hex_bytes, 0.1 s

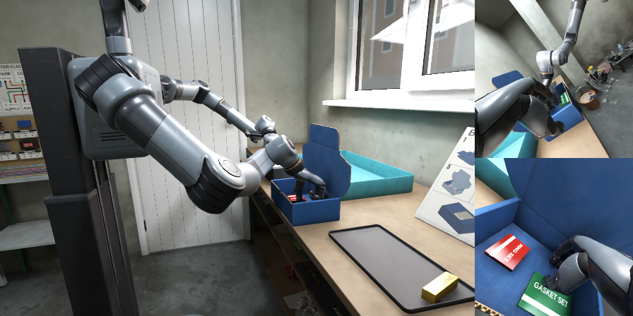R 217 362 797, -4 100 -1, 99 4 14, 27, tips 22 27 123, 26 71 125, 6 71 125, -13 40 67. L 129 266 1004, 5 91 -42, -15 42 89, 33, tips 16 -22 124, 26 -72 125, 6 -72 125, -13 -40 67. Base. Camera 1192, -1 23 97, 100 6 0

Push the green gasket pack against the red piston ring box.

7FD7FA7F67F58027A89D17E57D580280280E80080080E800800800800800800800800800800A7A800800800800800800800800800800800800800800800
